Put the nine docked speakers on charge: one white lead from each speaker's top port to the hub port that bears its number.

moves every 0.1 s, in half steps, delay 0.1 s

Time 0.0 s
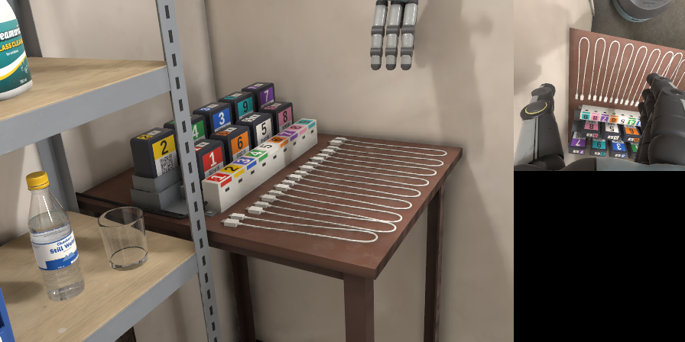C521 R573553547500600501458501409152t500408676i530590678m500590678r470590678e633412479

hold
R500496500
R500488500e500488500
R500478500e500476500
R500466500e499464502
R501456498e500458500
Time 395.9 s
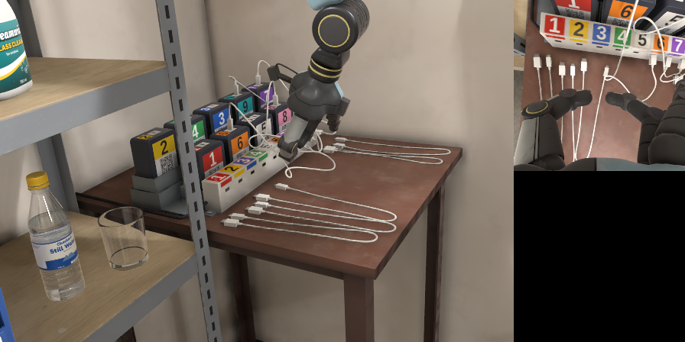C521 R509592507467589530546487588019t500476658i530625657m500519660r470624657e512418474

R470562488t500501501m500503501r500501499e471564481
R481554497t500501501m500505502e481556493
R494534499
R498512499
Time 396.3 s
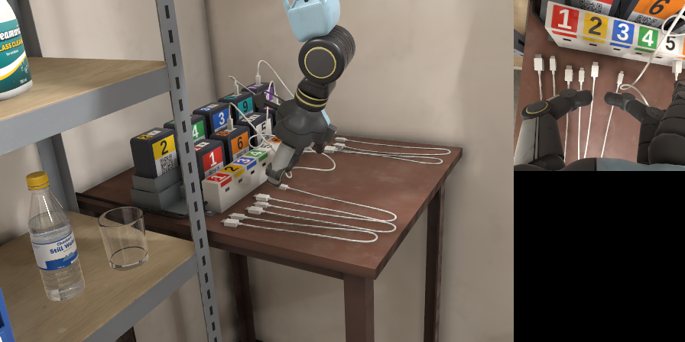C521 R504602505467589530545487588019t500477658i530624658m500519660r470624658e508428471

hold
hold
hold
R492518503496506503500
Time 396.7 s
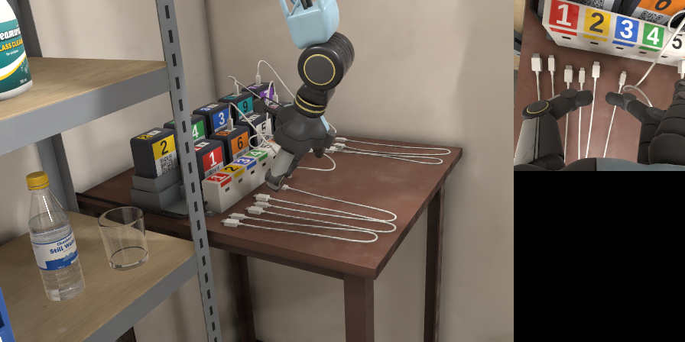C521 R503604504467589531546487588019t500478658i530624657m500520660r470624657e508429471

R487536504494510504500
R486548506494512504500
R488542505496508503500
R492532503
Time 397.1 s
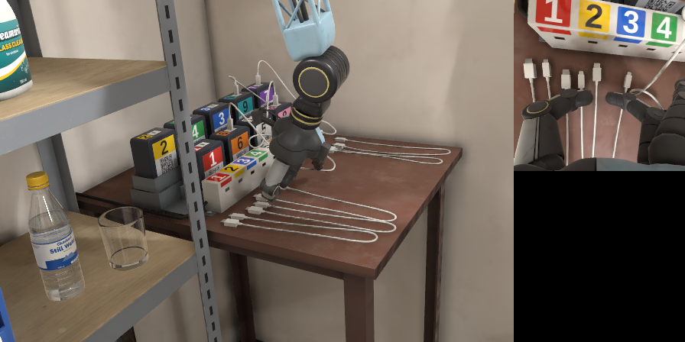C521 R500612506467590530552491585019t500478658i530624657m500520660r470624657e508436476

R496522503
R493510505
R488504505e497504496
R486504506e497502496
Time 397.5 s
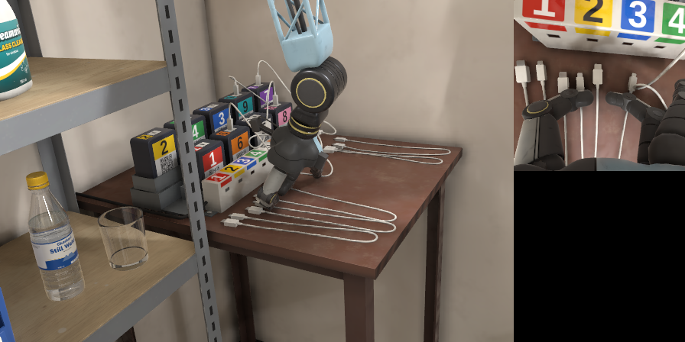C521 R499615506466589529552491585018t500478657i530624657m500520660r470624657e508439476

R486504506t500499501e497502496
R486504506e497502496
R483504507t500498502e496502494
Re496502494
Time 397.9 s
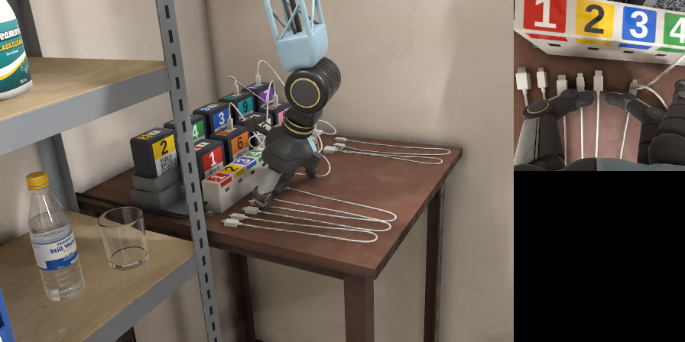C521 R496615507466590529552492585018t500479657i530624657m500520660r470624657e508439476

R495502502500502500500t500497502
hold
hold
Rt500497503
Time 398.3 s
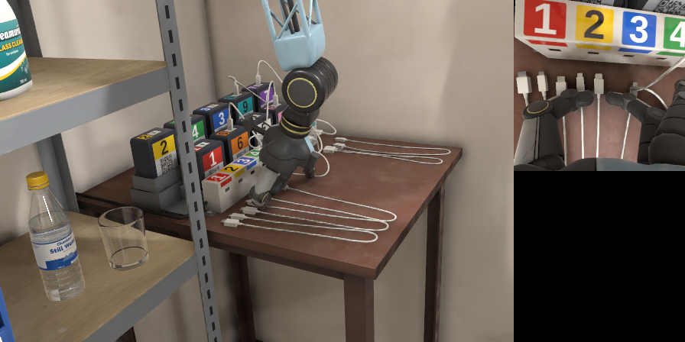C521 R496615508466590529552492585018t500479657i530624657m500520660r470624657e508439477

Rt500496503
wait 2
Rt500500502m500498500
Rt500504501m500495500
hold
R499504502t500504500m500495500
